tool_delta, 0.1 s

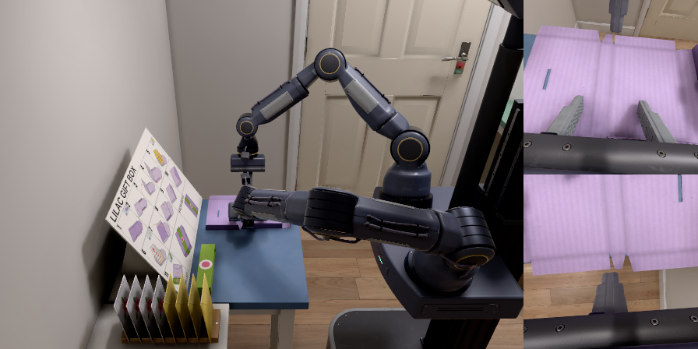R -34 867 1190, 1 97 -26, -100 0 -3, 0. L -29 863 1044, -2 76 65, 100 0 3, 70. Base. Camera 880, 1 56 83, 100 -1 0

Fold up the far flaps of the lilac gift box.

R503503516500500499500 L497501505500499500501 B500500500
